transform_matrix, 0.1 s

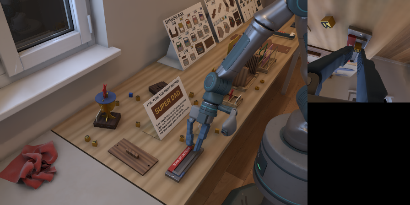R 449 137 47, 22 49 -84, -90 44 2, 15. Base. Camera 471 855 785, 15 -79 -60, -98 -18 -1
matrix: -0.379 -0.899 0.221 0.449 -0.750 0.438 0.495 0.137 -0.542 0.022 -0.840 0.047; gripper: 0.015
base: 0.000 0.000 0.000

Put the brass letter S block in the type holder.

matrix: -0.384 -0.898 0.213 0.448 -0.748 0.438 0.499 0.135 -0.541 0.032 -0.840 0.044; gripper: 0.000
